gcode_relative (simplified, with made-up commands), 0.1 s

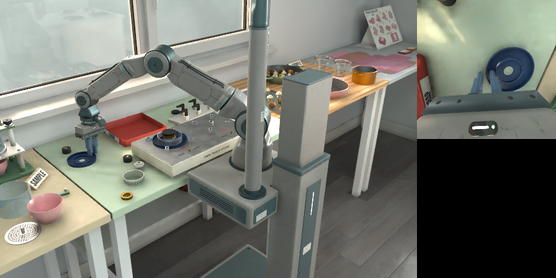R 600 350 19, -2 6 -100, -17 98 7, 15. Base. Camera -801 1013 795, 66 -61 -44, -69 -73 -1

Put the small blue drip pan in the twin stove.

G91 G1 X0.0 Y0.1 Z-1.0
